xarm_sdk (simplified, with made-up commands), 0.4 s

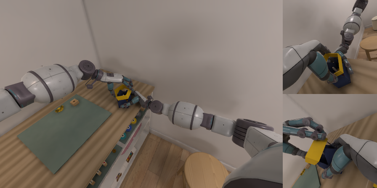R 755 -149 859, 31 93 -18, 94 -32 -6, 102, tips 21 -5 153, 30 122 155, 6 113 155. L 750 -151 941, -3 -28 -96, 11 95 -28, 97, tips 22 -1 153, 34 -121 156, 9 -116 155. Base. Head -24 44. Camera 182 -33 1464, 66 -29 -70, -41 -91 0
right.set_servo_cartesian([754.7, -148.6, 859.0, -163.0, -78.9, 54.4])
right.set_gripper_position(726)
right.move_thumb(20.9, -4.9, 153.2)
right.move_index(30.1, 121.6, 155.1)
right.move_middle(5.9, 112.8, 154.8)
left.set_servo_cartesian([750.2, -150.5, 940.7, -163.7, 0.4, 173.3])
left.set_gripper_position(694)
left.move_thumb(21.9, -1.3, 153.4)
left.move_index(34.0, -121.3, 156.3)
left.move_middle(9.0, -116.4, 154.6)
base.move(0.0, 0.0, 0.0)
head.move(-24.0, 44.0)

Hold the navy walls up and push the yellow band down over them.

right.set_servo_cartesian([754.6, -148.5, 858.6, -162.8, -78.8, 54.2])
right.set_gripper_position(711)
right.move_thumb(21.2, -3.1, 153.6)
right.move_index(30.0, 120.7, 155.2)
right.move_middle(5.9, 110.5, 154.7)
left.set_servo_cartesian([749.8, -156.4, 927.1, -178.4, 0.7, 173.0])
left.set_gripper_position(588)
left.move_thumb(21.8, -12.4, 154.4)
left.move_index(33.7, -120.0, 156.6)
left.move_middle(8.5, -107.8, 154.4)
base.move(0.0, -0.1, 0.0)
head.move(-23.9, 44.0)
